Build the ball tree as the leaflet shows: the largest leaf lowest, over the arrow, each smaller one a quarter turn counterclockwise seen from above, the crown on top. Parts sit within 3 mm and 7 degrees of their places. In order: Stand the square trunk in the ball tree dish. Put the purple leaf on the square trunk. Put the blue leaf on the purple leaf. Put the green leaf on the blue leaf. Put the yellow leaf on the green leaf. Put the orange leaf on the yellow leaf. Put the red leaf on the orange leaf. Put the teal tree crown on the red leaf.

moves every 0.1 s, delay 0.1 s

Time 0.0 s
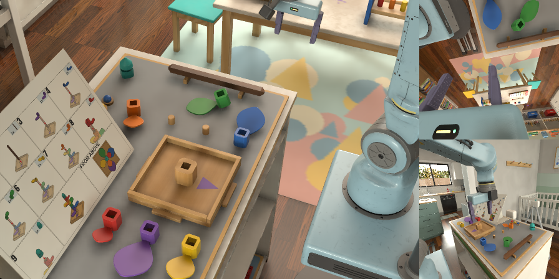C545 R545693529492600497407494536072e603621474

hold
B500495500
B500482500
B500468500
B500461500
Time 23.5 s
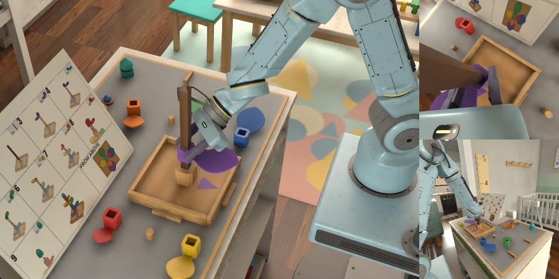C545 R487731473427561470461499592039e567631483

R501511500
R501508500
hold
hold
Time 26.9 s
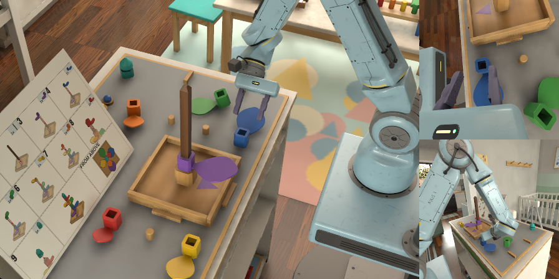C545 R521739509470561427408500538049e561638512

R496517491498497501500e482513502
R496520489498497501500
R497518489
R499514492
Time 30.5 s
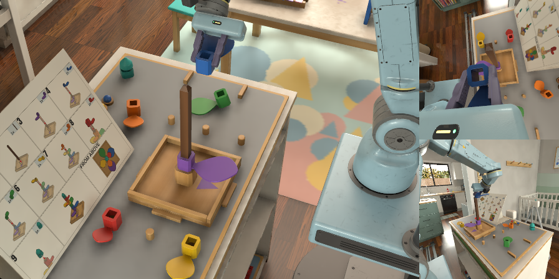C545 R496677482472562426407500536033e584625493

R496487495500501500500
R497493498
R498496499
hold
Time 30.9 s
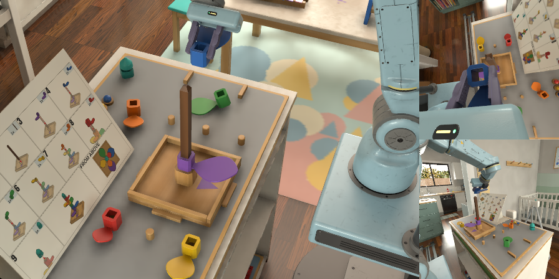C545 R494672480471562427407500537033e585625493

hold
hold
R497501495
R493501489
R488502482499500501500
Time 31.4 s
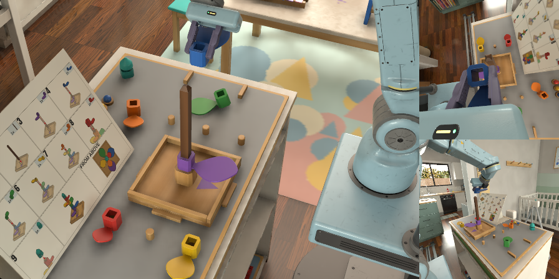C545 R494672479471562427407500537033e584625492

R486503479
R488506481499500501500
R491508486
R494510492499501500500
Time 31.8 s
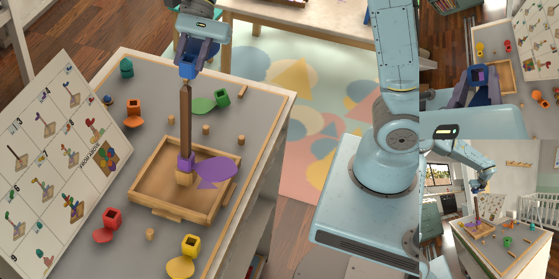C545 R488673471471561426407500537033e581626491

R497511496
R500510498
R500509500
R500509500
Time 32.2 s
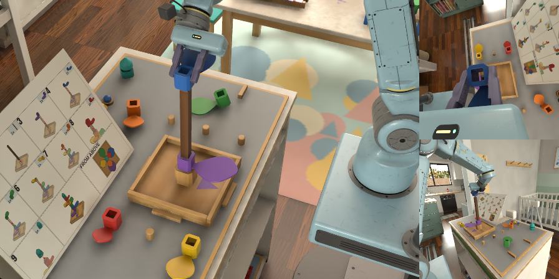C545 R487678469470560426407500538033e579626491

R499510501
R499514500
R499520500
R499527500
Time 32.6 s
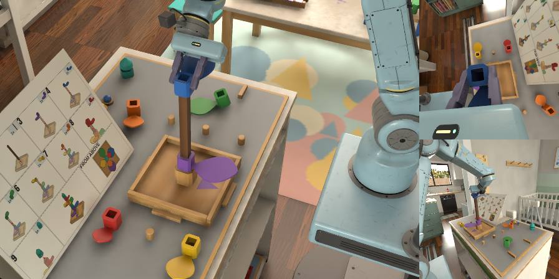C545 R486683469470560426407500538033e577627491

R499533500e486504498
R499536500
R500537499
R500537500
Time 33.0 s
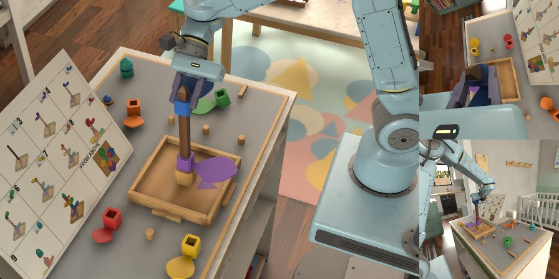C545 R486696469470560426407500537033e572629491

R500536500
R500537500
R500537499
R500533499
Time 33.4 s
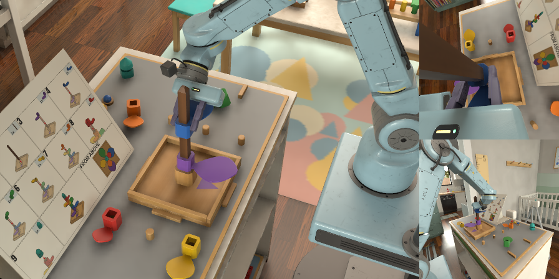C545 R486712469470560426407500538033e564632492

R500528499
R500521499
R500515499
R500510499
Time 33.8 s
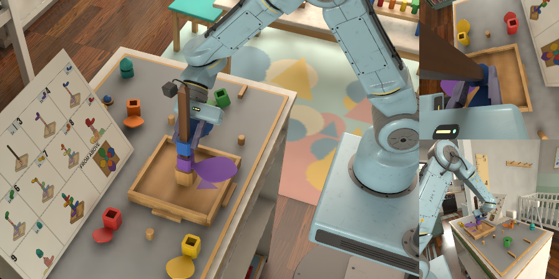C545 R486725469470560426407500538033e557636493

R500507499
R500504499
hold
hold
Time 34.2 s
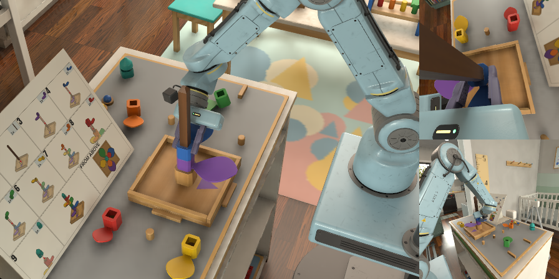C545 R486728469470560426407500538033e555638493

R500500500500500500500
hold
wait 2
R500500500500500500516
hold
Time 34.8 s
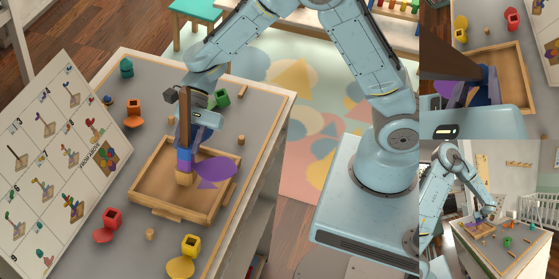C545 R486728469470560426407500538033e555638493

hold
hold
hold
R500497504
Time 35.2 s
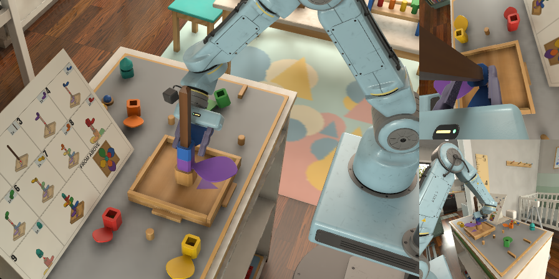C545 R486728469470560426407500538049e555638493

R500493509
R503489515499500501500
R506487517
R508485520500501500500
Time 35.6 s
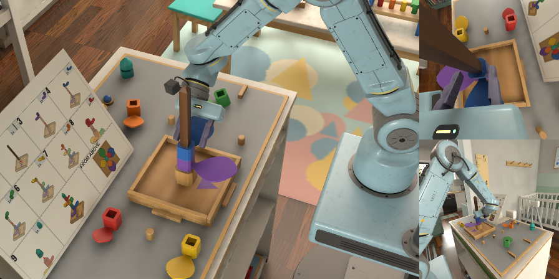C545 R487725474469560426407499538049e557637495

R509484524500502500500
R513485532500507500500
R517487540500513499500
R518493542500517499500
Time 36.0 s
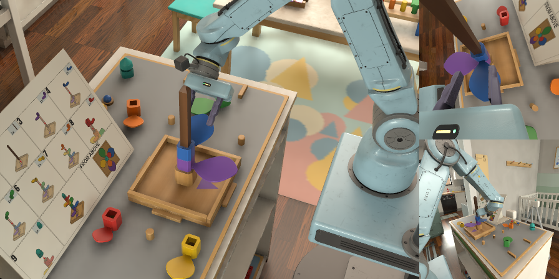C545 R492718486464560429411499545049e564633498

R516500541500518500500
R516505540500518499500
R516509539501518499500
R516514540502519498500
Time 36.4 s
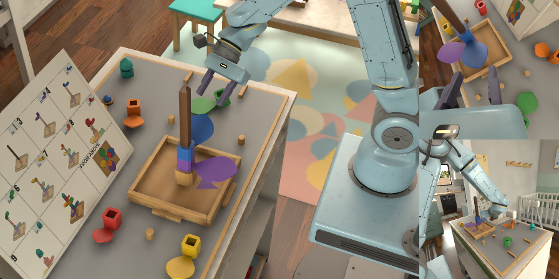C545 R500718505447560441426501567049e572630501

R516518541503519497500
R516521541503518496500
R517524543503517495500
R517526543503517494500
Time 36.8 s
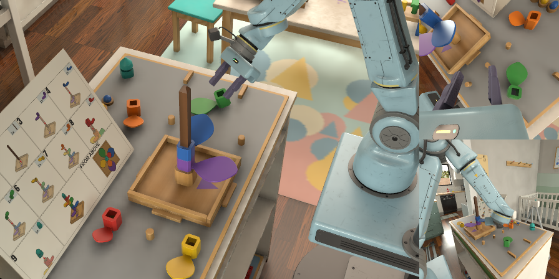C545 R507727523435565460448501585049e574630505

R516526542503517494500
R515523535503515494500
R512517528503512495500e491506506
R508511519502508497500e493504503
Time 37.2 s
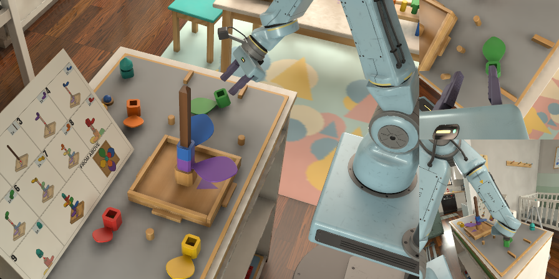C545 R514737540434572478469501595049e570633511

R505506511501505498500
R504503507500504499500
R502502503
R500501501
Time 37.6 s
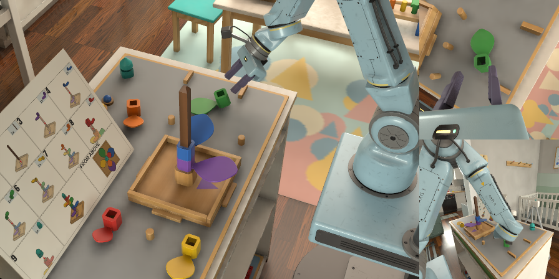C545 R516740544434574484476500597049e568634512

hold
hold
hold
R497505500501501500500
R494511499
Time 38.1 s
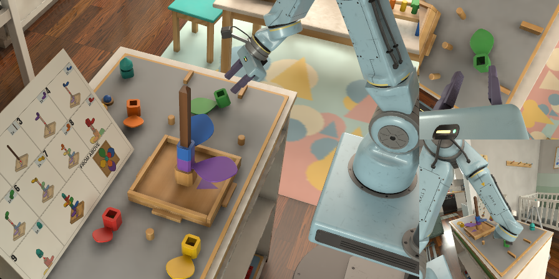C545 R516740544434574484477500597049e568634512

R491517498501501501500
R489519498501502501500
R490517497
R492514497
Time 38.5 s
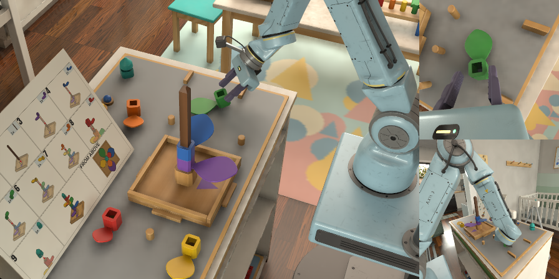C545 R512747544433573486479499598049e562638514

R494510497
R495508496
R498505497
hold
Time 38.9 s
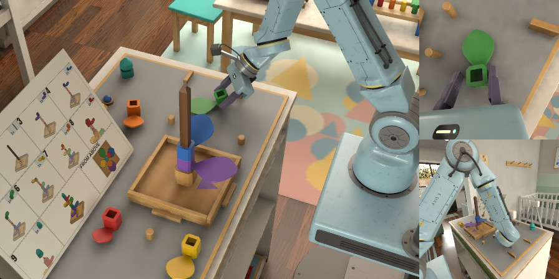C545 R509751542433573487479499598049e558641515

R500500500
R500499500500500500460
R500500500500500500460
R500500500500500500460
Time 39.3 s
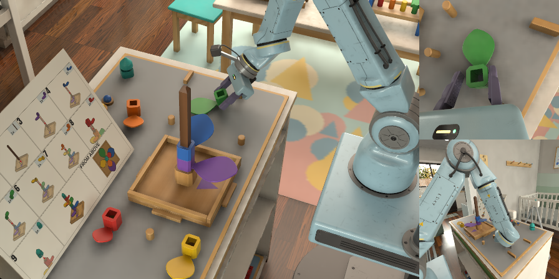C545 R509752542433573487479499598044e557641515

R500500500500500500461
hold
hold
hold
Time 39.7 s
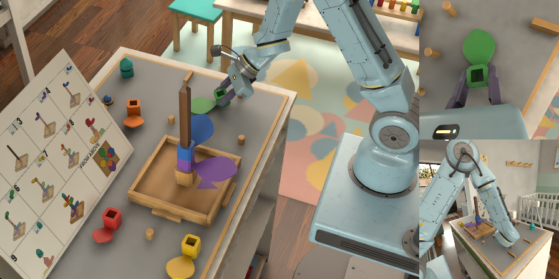C545 R509752542433573487479499598033e557641515

hold
R500493500
R499485500
R499478499500501500500
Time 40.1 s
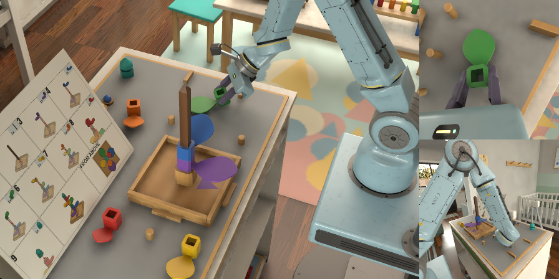C545 R509750542433573487479499598033e558641515

R497473496
R491466490500503501500
R485461483500506502500
R481459478501507502500
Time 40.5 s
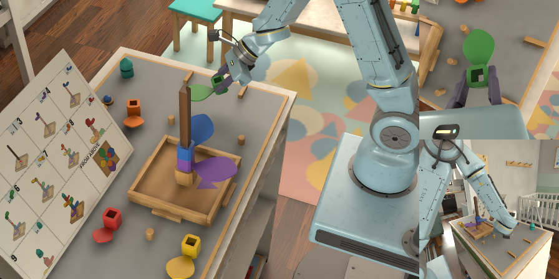C545 R506736539432573489483499598033e567634508

R478458475501508503500
R477459473501509505500
R477459471501509506500
R477458470500509506500
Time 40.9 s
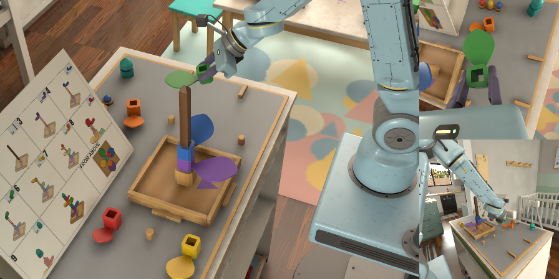C545 R497718528427569499496497600033e580626497

R478459470500509506500
R480459469500509506500
R482459468500509506500
R483460467500508506500
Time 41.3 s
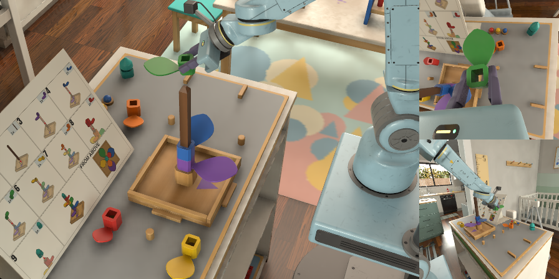C545 R488700514422562509510497599033e590623490

R484460465499508506500
R486462463499508505500
R489463461499508505500
R491467458500508504500
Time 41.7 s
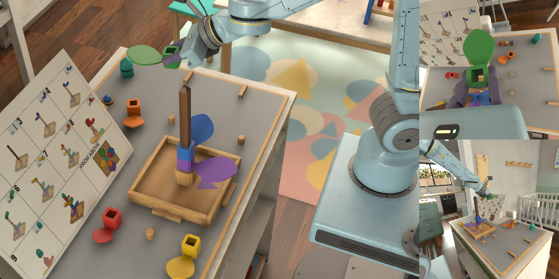C545 R481684498419556518522500597033e596622486

R494472455500507503500
R497479452501506502500
R501486453501506502500
R504494458501505502500
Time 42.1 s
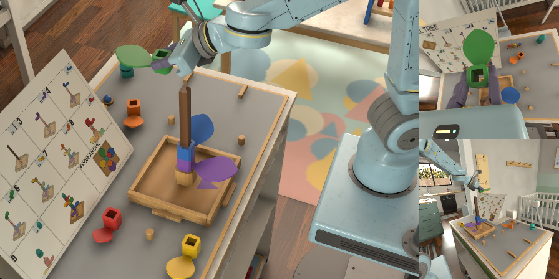C545 R479672478419553527532501595033e597622483

R505499467501503502500
R505501478501502501500
R504502486
R502502492
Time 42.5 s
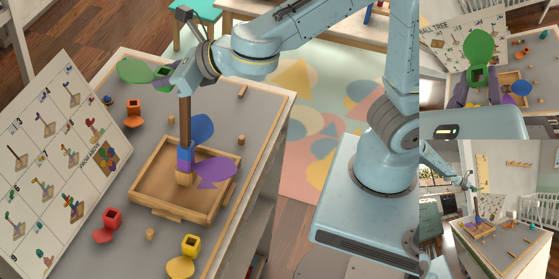C545 R481672465420550532537500593033e594622480

R501501496
hold
R500500500
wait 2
R504500505
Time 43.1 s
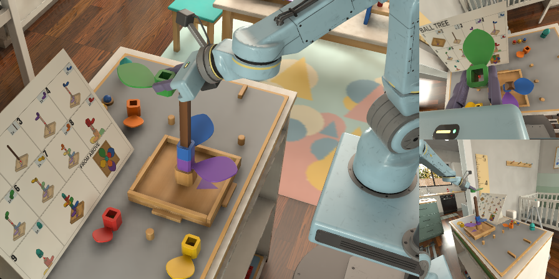C545 R482672464420551532537500593033e594623479

R509500510
R514501515
R516503518500501500500
R515506517
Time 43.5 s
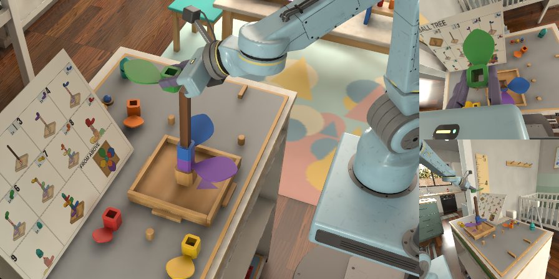C545 R485673468420550531537500593033e598622481

R511508514
R507510508
R503510504
R501510501
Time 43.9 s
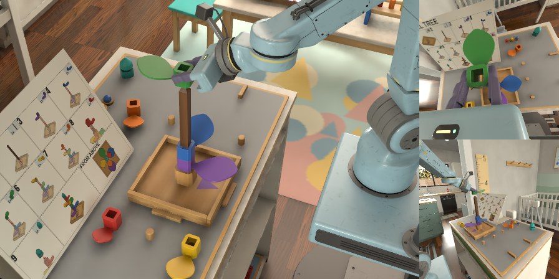C545 R490676474420550532537500593033e603621483

R500509501
R500509500
R500510501
R500514501
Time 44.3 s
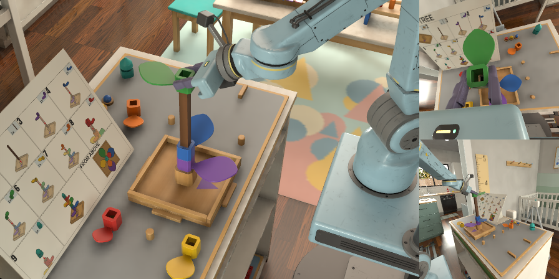C545 R491680474420550532537500593033e601621483

R500520502
R499527501
R499532501
R500535501
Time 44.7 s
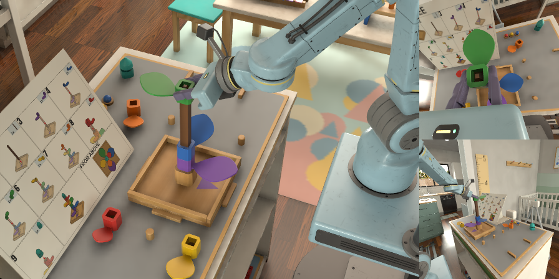C545 R490689475420550532538500593033e597622482

R500536501
R501536500
R500536500
R500531500
